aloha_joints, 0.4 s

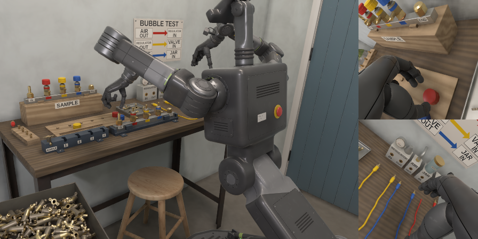R joints 119 58 -71 122 -96 98 -119, 452 -223 235, 0 0 -100, 100 0 0, 96, tips 15 -12 123, 21 106 124, 4 106 125, -13 107 122, -28 104 102. L joints 127 23 -124 92 79 -82 116, 596 179 60, 0 0 -100, -65 -76 0, 36, tips 15 -22 124, 23 -73 125, 7 -72 124, -10 -40 65, -21 -39 59. Torso joints 168. Base. Camera -509 857 479, 67 -66 -35, -69 -73 6
[2.215, 0.407, -2.167, 1.610, 1.384, -1.426, 2.024, 0.37, 0.015, -0.022, 0.124, 0.023, -0.073, 0.125, 0.007, -0.072, 0.124, -0.010, -0.040, 0.065, -0.021, -0.039, 0.059, 2.084, 1.015, -1.240, 2.122, -1.683, 1.706, -2.070, 1.00, 0.015, -0.012, 0.123, 0.021, 0.106, 0.124, 0.004, 0.106, 0.125, -0.013, 0.107, 0.122, -0.028, 0.104, 0.102, 0.168, 0.000, 0.000, 0.000]

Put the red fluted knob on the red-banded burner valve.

[2.201, 0.399, -2.177, 1.605, 1.378, -1.419, 2.043, 0.43, 0.015, -0.018, 0.125, 0.024, -0.075, 0.125, 0.007, -0.075, 0.125, -0.009, -0.040, 0.066, -0.021, -0.039, 0.060, 2.082, 1.016, -1.241, 2.122, -1.684, 1.704, -2.070, 1.00, 0.015, -0.012, 0.123, 0.021, 0.106, 0.124, 0.004, 0.106, 0.125, -0.013, 0.107, 0.122, -0.028, 0.104, 0.102, 0.168, 0.000, 0.000, 0.000]
